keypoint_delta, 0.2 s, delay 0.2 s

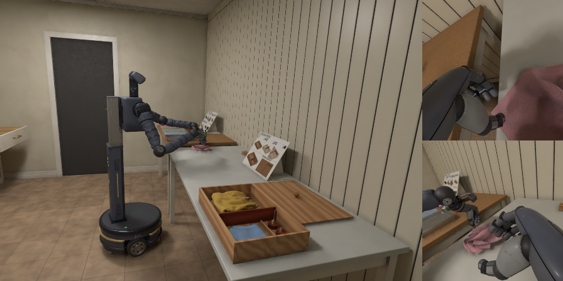R -125 433 2164, -39 55 74, 76 -26 59, 49, tips 15 15 124, 21 79 125, 4 79 125, -12 80 122, -28 82 109. L -68 574 2506, -1 100 -1, -73 -1 -68, 30, tips 15 -24 124, 21 -69 125, 4 -70 125, -13 -70 121, -28 -72 109. Base. Camera 605, 1 21 98, 100 -4 0

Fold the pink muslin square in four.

R500500501501500499501500499t500500500i500500500m500500500r500500500l500500500 L500504500504499503498499497t500500499i500499500m500500499r500500500l500500500 B500500500
